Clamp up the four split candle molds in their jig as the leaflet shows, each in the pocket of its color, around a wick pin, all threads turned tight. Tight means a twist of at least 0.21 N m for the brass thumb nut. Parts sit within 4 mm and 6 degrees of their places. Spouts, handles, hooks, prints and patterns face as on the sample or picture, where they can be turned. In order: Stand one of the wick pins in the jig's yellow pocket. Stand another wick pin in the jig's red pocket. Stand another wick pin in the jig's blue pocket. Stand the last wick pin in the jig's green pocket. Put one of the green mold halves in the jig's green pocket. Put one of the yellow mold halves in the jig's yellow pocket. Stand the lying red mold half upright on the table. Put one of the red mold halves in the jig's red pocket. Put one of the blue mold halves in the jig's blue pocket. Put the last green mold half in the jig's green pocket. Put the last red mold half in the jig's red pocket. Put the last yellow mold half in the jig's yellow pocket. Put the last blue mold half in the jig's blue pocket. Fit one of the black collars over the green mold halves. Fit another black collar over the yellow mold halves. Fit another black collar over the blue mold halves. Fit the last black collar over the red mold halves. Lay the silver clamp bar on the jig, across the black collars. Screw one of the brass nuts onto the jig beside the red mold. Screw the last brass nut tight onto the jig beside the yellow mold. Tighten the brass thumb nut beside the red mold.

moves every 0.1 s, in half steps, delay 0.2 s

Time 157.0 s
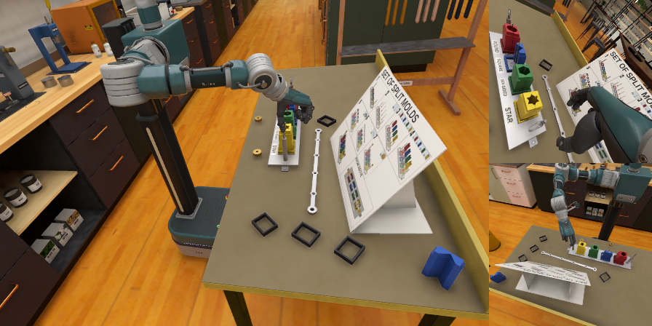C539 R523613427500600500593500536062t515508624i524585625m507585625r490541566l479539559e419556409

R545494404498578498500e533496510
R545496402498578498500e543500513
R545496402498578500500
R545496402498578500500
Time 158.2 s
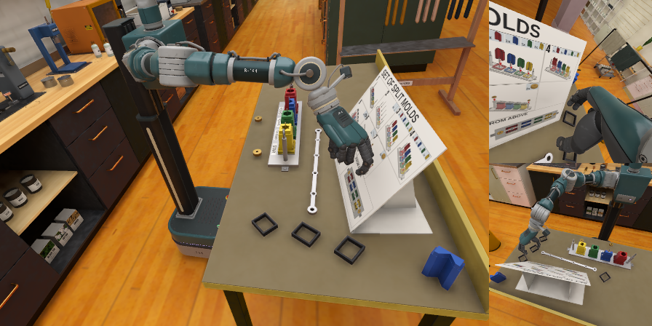C539 R546611380502600499558499419062t515508624i524585625m507585625r490541566l479539559e449557424

hold
hold
hold
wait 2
B502497500
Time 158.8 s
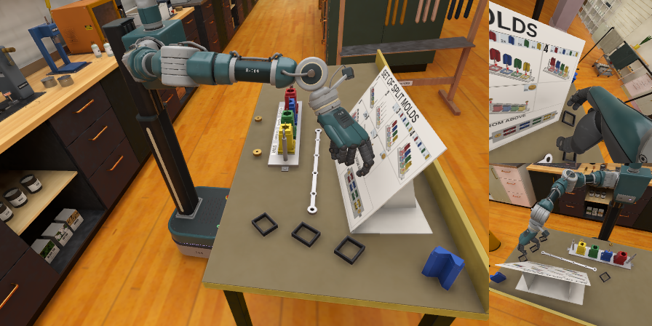C539 R546611379501600499558498419062t515508624i524585625m507585625r490541566l479539559e450557424

B506491500
B513481500
B521472500
B528463499
B532457499
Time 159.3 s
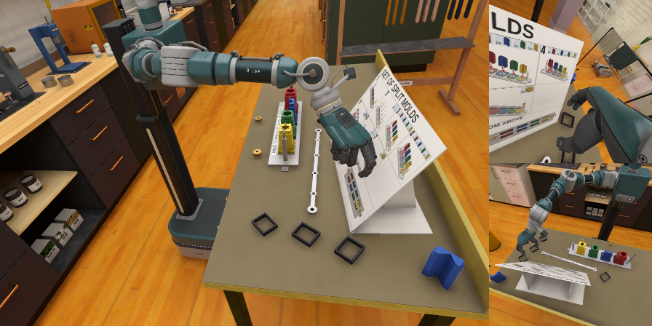C539 R548610375502600499558498419062t515508624i524585625m507585625r490541566l479539559e453557417

B534452499
B535451500
B535452499
B532456499
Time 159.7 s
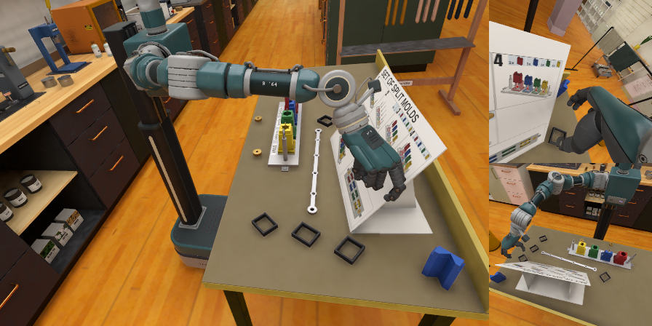C539 R556611354501600499558498419062t515508624i524585625m507585625r490541566l479539559e461557396

B528462499
B522470500
B516478500
B509488500
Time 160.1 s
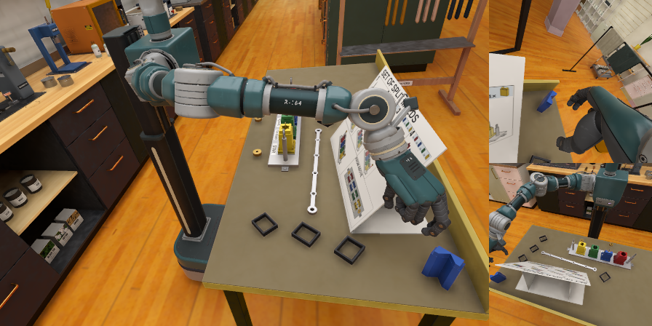C539 R564611334501600499558498419062t515508624i524585625m507585625r490541566l479539559e468557377

hold
hold
R496498506
hold
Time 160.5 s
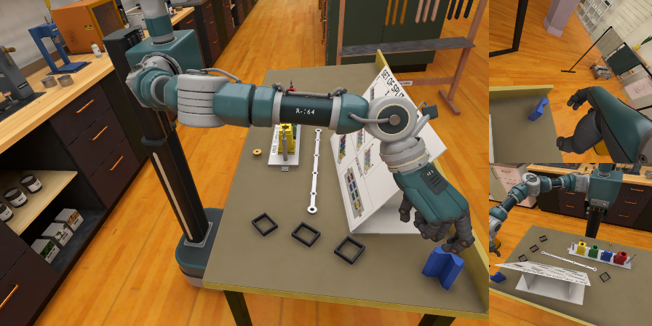C539 R566611329501600499558498418062t515508624i524585625m507585625r490541566l479539559e469556374

hold
hold
hold
hold
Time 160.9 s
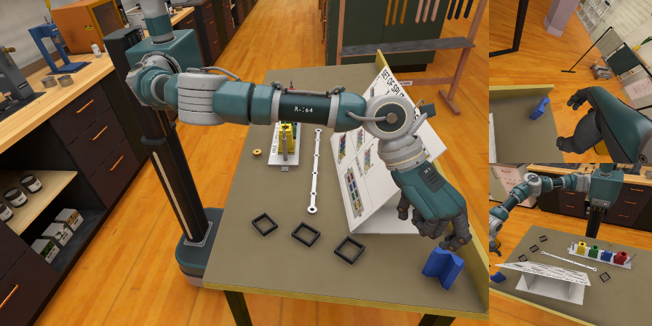C539 R566611329501600499558498419062t515508624i524585625m507585625r490541566l479539559e470557374

R504496502503500490500
R516498501506498477500
R532520496511496459500
R544546495514494445500
